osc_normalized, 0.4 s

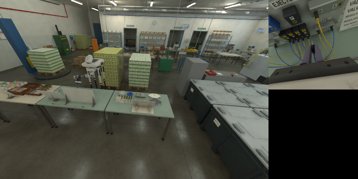R 838 3 263, 59 -4 -81, -7 -100 -1, 13. Base. Camera 2367 1304 1331, -83 -6 -55, -10 99 3

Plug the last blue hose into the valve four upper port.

[0.302, 0.185, -0.481, -0.001, 0.033, 0.091, 1.00, 0.000, 0.000, 0.000]
